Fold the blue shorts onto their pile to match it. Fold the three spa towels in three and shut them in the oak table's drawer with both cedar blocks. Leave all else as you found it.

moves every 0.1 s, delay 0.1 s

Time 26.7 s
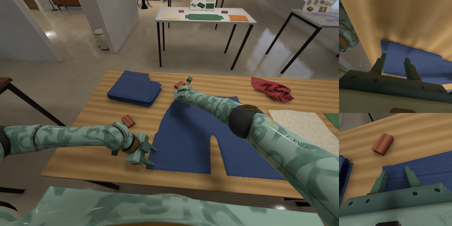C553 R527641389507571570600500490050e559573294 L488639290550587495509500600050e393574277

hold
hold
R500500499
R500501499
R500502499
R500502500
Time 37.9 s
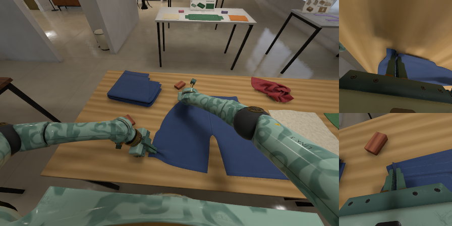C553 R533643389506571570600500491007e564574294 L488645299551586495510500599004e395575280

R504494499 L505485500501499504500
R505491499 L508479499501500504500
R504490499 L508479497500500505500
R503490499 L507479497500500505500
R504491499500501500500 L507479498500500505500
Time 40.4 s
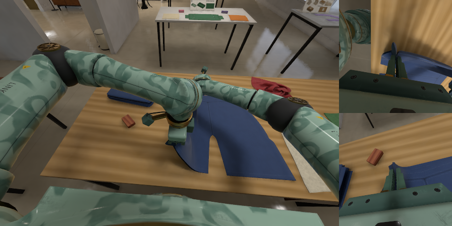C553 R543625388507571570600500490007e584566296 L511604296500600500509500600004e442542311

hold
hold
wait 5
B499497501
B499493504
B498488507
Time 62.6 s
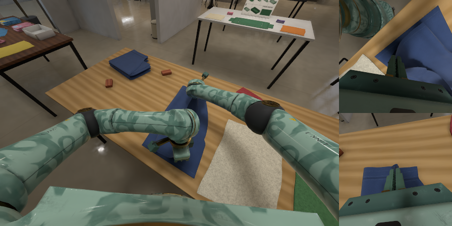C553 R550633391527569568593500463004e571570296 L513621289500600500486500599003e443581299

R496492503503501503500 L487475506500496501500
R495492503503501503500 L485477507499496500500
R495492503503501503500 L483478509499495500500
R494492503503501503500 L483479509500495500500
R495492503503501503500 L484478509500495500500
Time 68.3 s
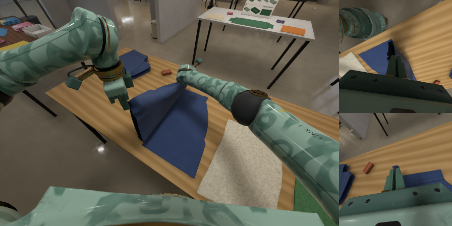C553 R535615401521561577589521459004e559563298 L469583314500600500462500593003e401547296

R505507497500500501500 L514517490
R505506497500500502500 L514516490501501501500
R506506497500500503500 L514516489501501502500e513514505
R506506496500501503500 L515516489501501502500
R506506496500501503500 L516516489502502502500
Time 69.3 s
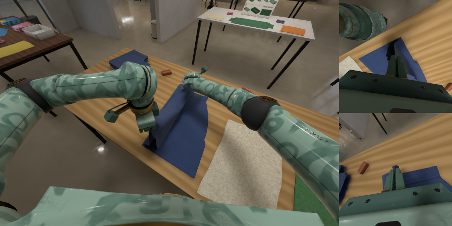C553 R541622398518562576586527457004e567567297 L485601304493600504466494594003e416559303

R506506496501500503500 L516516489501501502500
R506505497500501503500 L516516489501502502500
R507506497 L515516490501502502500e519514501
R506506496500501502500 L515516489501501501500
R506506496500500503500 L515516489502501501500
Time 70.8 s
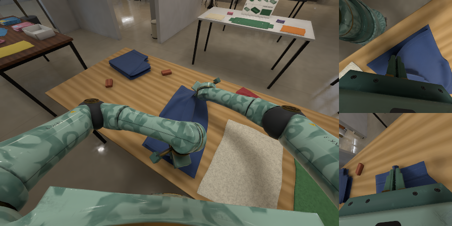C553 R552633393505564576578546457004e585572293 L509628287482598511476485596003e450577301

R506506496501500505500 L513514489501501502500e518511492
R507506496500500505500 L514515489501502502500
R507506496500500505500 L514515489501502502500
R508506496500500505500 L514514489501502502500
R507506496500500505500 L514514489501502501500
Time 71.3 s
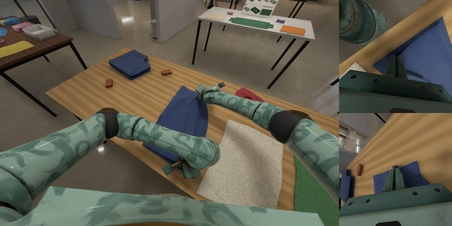C553 R555636391499564577574552457004e589574291 L516635283478597513478483596003e458581297

R507506497500500505500 L514515489501501501500
R506505497501500504500 L512514490501501502500
R504503498 L508508493
R502501499500500501500
hold
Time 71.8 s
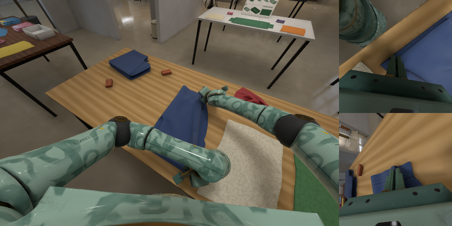C553 R558639389495564577570557457004e592575289 L522642279476596515481480596003e467585292

hold
hold
hold
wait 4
R500500499 L501500499502496500500
L503501498504492501500e508498498
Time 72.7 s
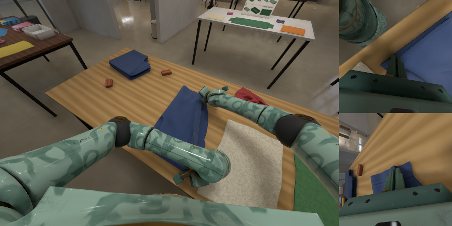C553 R558639389494564577570557457004e593575289 L522642279476596515480480596003e467585292

R502501498500501500500 L504501498505490502500
R503501497500501500510 L504501497505490502510
R504501496501501500509 L505500496503493501509
R505501495501500500506 L505500495501498500500
R506501494 L506500495499503499500
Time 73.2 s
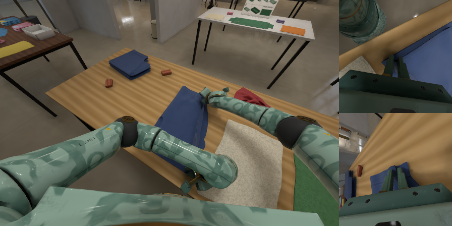C553 R560640388495564577569558457015e595576287 L525643277471594518467472590012e473584291

R508500494 L506500495497506498505
R507500494 L506499494496507498500
R508500494499500500505 L506499494496508499504
R508500494 L507499495496508499500e501507494
R508500494500500500500 L508499495497506498500
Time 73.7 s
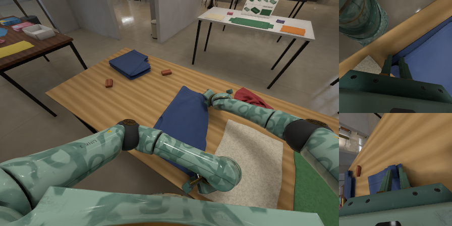C553 R563640385495564577570557457020e599576285 L528643275475596516477478595020e474585290

R508499494 L508499495497502497500
R508498493 L509499496497499495500
R509498493 L509498496497497494500
R509498493500500500503 L509498496497496494503
R509497493 L510498497497496494500
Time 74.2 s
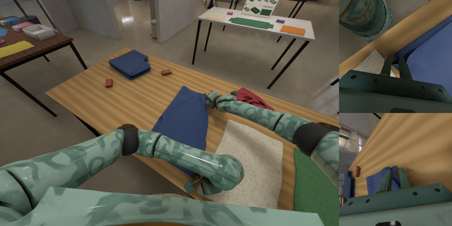C553 R568640382495564577570557457020e604576282 L533642272483598511477485596020e473588287

R508497493 L509498497498496495500
R506498496 L505499497499498497500
hold
R500500499
hold
hold
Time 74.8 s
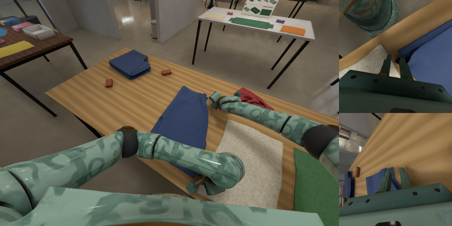C553 R571639380495564577570557457023e608575280 L536642271488599508472489595023e473590286

hold
R501492493495502498500 L497491503499500498500
R502484486490504496503 L494482506498500497503
R501480483488504495500 L492478507497500496500
R501481482487504494500 L492479507497500496500e486494511
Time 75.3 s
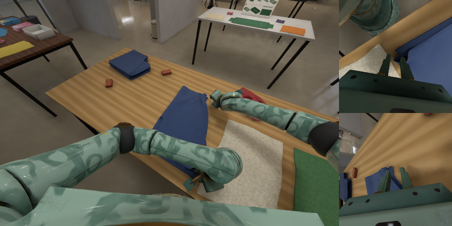C553 R572635376500570571570551449026e610572281 L534637273492599506472492596026e470588288

R501481482486504494500 L493479507497500497500e487494510
R501481481486504495504 L492479508498499497504
R502482480487504495500 L489481509498499496500
R502484480487505495503e500483507 L486484510497500497504
R502487479489508499500e501485505 L479487513498503498500
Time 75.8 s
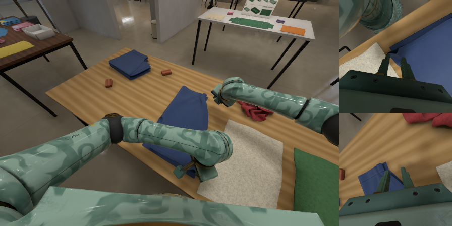C553 R573625366513584552569530435033e612563283 L529626277499600501471499596034e462584295

R502491478492510503503 L472490517500505499503
R503494477493511505500 L466494520500505500500
R502496476493512505504 L463496521500505501503e461498503
R502496476493512505500 L462497522500505501500e460500499
R502496475493512505503 L462497522500505501504e460499498
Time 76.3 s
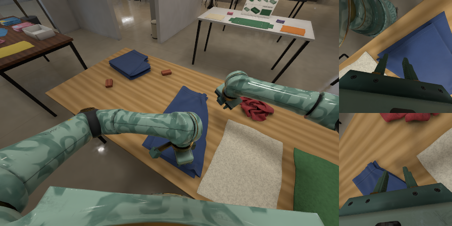C553 R574622353516592536552523418040e616558282 L511622288501600500480500598040e441582298

R503496475493512505500 L461497522500505501500e460497496
R503497475493512505503 L461496522500506500503e460496494
R502497476494512506500 L462496522501506500500e462496491
R502496476494512506504 L462497522501505501503e465496489
R502495476493512505500 L462496522500505501500e467496488
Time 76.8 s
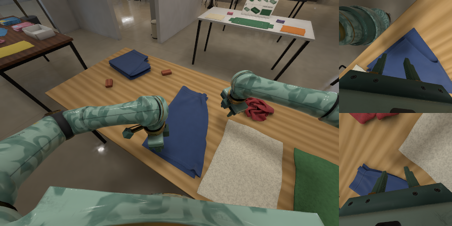C553 R576620340512597522531518407050e621555279 L490620300500600500490500599050e420581293

R502496475493512505503 L462496522500505500504
R502497476493512505500 L462497522500505500500
R502496475493512506503 L461496522501505501503
R502496475494512506500 L462496522501505501500
R502496476494512505504 L462496522500506500503e477496485
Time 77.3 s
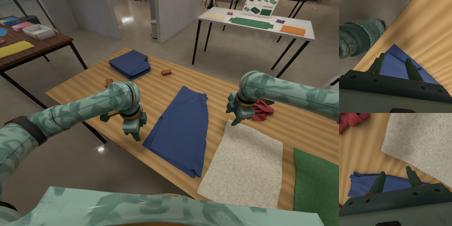C553 R577618328507599510510509401056e625553275 L471618310500600500499500600057e406578287

R501496476493511505500 L462496522500506500500e480497484
R501496478493510505500 L464497520501505501500
R501497486496507503500 L478498512
L492499504
L499500500500500500500
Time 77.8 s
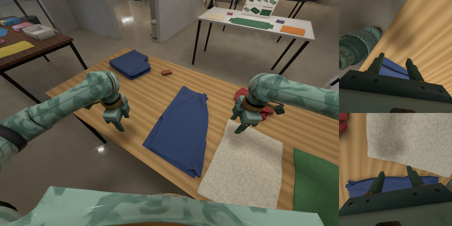C553 R578616319500600501493501400060e630551270 L455616319500600500507500600060e396576280

L500500500
hold
hold
B501505492
B504514479
B507524465
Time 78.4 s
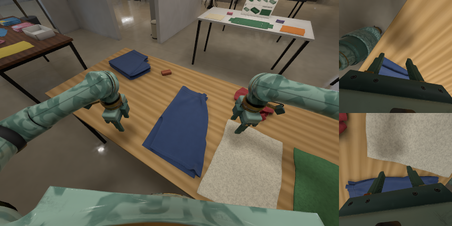C553 R577617319500600500493500400060e629551270 L455616319500600500507500600060e395576280

B510532452
B513539441
B514545433
L500500500 B515548428
B516549426
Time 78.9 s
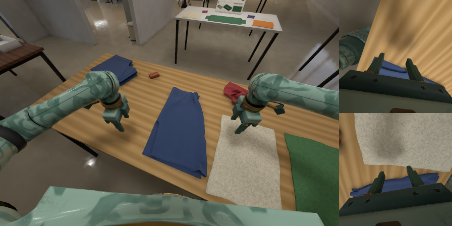C553 R578617319500600500493500400060e628551267 L455616319500600500507500600060e395576284

B516547428
B515543435
B512538443
R501500499 B509531453
B507523466
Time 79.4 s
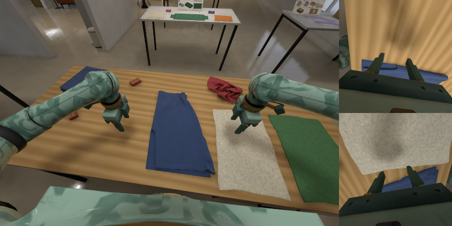C553 R578617319500600500493500400060e629550268 L455617319500600500507500600060e396576282

B504513482
hold
hold
hold
hold
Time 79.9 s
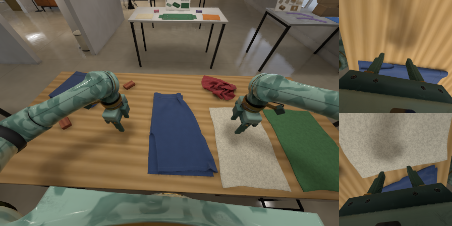C553 R578617319500600500493500400060e630551270 L455616319500600500507500600060e396576280

hold
hold
hold
R486506502500499500503 L514506502500499500503
R471512504500499500505 L528512505500499500505
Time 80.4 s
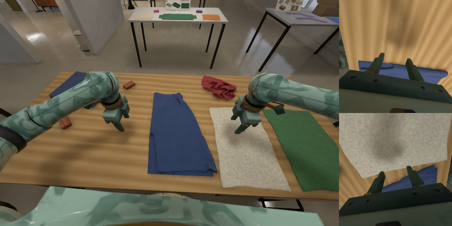C553 R577617319500600500493500400061e629551271 L455617320500600500506500600060e398577281

R465515506500499500500 L535515506500499500500
R466515506500498500500 L534515506500498500500
R466515504 L534514505e531516509
R466514504501498500505 L534514505501499500505
R468515504 L532516504501498500500
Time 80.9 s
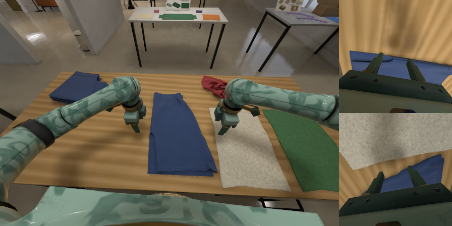C553 R559625322501600500496500400070e616557283 L474625323500600499504501600070e414584288

R471517504500499501500 L529517504
R475518503500499501500 L525518502
R479519502 L521519500
R484519501 L516520499
R488518501 L512519499
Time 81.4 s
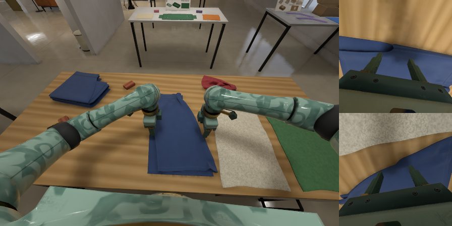C553 R545635323500600500498500400070e605564288 L487635325499600500502500600070e426590288

R492516500 L508516500
R495513500 L505513499
R498510500 L502510499
R499507499 L500507499
R500504499 L500504500
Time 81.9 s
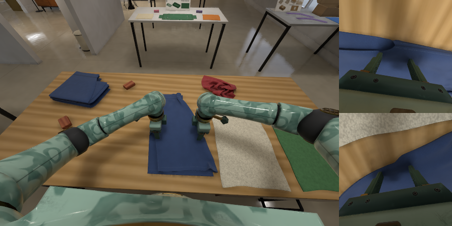C553 R542642324500600500498500400070e602569288 L490643325499600500502500600070e429593286

hold
hold
hold
R500500500 L500500499
R500502500 L500502499
R500503499 L500503500
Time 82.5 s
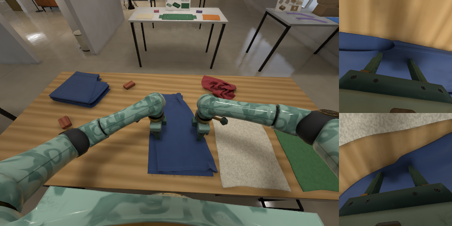C553 R542643324500600500498500400070e602569288 L490643325500600500502500600070e429593286

R500503499 L500503500
R500503500 L500502500
R500503500 L500503499
R500503500 L500503499
L500503500
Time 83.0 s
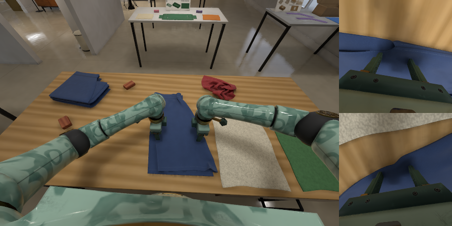C553 R542645324500600500498500400070e602570287 L490645325500600500502500600070e430594286

L500503500
hold
R500503499
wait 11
R500503500500500500494 L500503500500500500494
hold
hold
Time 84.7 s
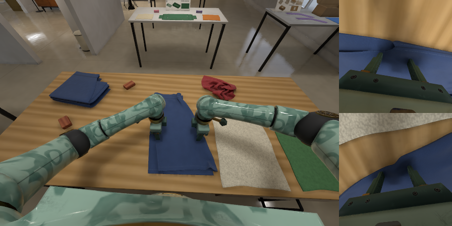C553 R542645324500600500498500400065e602570288 L490645325500600501503499600064e430594286

hold
R501503499500500500493 L499503499500499500494
hold
L500503500499500500500
hold
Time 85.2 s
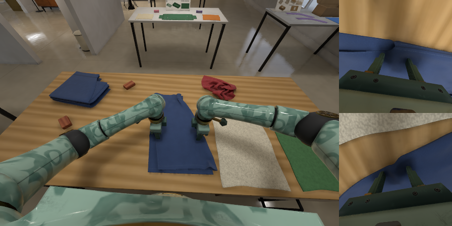C553 R542645324500600500498500400058e602570287 L490645325500600501502499600059e429594286

R501503500500500499494 L499503499500500500493
hold
hold
hold
R501503500500500500494 L500503499499500500494
hold
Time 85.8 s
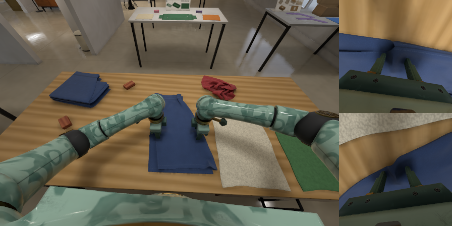C553 R542645324500600500498500400047e602570288 L490645325500600501502499600046e429594286

hold
hold
R500503500500500500494 L499503500500500501494
hold
hold
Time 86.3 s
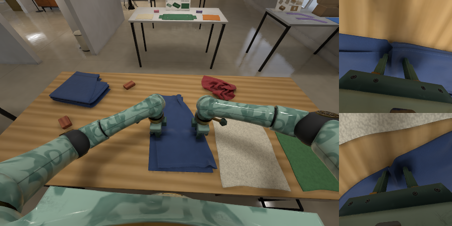C553 R542645324500600501498501400041e602570288 L490645325500600501502499600041e430594286

hold
R501503499500500500493 L499503500499500500494
hold
hold
hold
R501503500499500499494 L500503499500499500493
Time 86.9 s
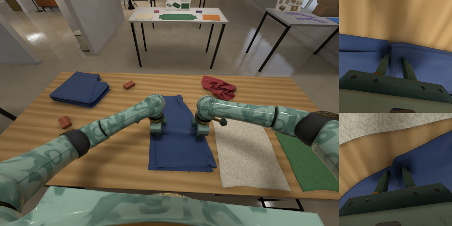C553 R542645324500600501498501400035e602570287 L490645325500600500503500600035e430594286

hold
R500503500500500500500
hold
R501503499500500500494 L499503499499500500494
hold
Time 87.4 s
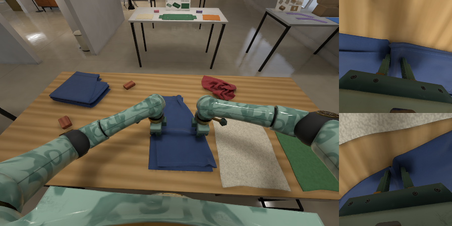C553 R542645324500600500498500400025e602570288 L490645325500600501502499600024e429594286

hold
L499504499500500501500
R501504499500500500493 L499503500500500501493
hold
R500503500
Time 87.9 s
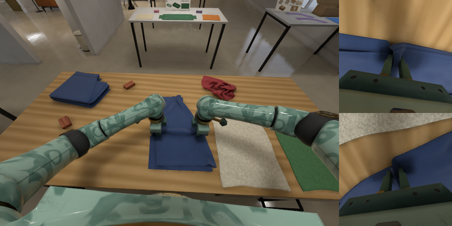C553 R542645324499600501498501400019e602570287 L490645325500600501502499600019e430594286

hold
R501503500499500499493 L499503500500500500493
hold
hold
R501503500500500500500
R501503500500500500495 L499504500499500501492
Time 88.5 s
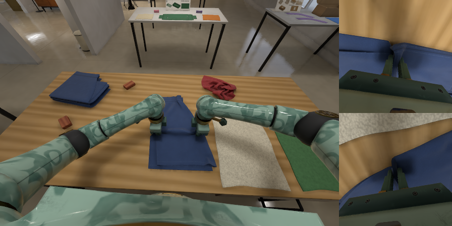C553 R542645324500600500498500400013e601570288 L490645325500600501502499600015e429594286

L499503500
L499503500500500500500
hold
L499503500500500500493
hold
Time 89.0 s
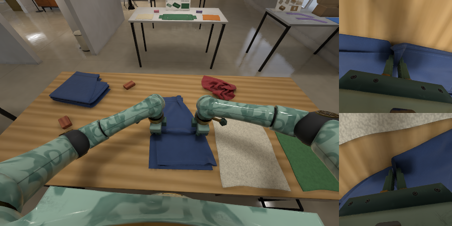C553 R542645324500600500498500400008e602570288 L490645325501600500502500600013e429594286

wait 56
R501497499501500500500 L499496501
R501490499 L499489501501500501500
R501485500502501500500 L500484501502500501500
R500483499 L500483500
R500483499501500499500 L499483499501500500500
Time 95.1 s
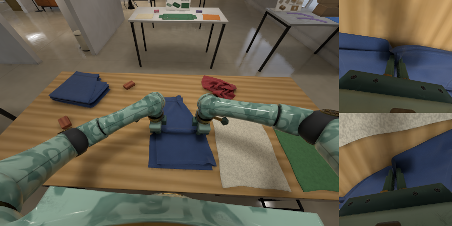C553 R542640323500600502497502400008e604567287 L490640325500600502502498600009e428592287

R500483500501500499500 L499483500502500500500
R500482500502500500500 L499482501
R501480500503500500500 L500479501502501500500
R501477501505501500500 L500475502505501500500
R500474502509501499500 L500473503509500500500
